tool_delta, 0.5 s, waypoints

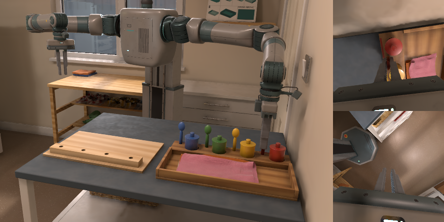R -527 316 1600, 0 100 -1, -89 0 -46, 16. L 356 441 1021, 0 100 0, -25 0 -97, 11. Base. Camera 505, 1 30 95, 100 -3 0

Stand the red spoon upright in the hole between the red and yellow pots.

R500500500500500500500 L500499500500500500525 B500500500
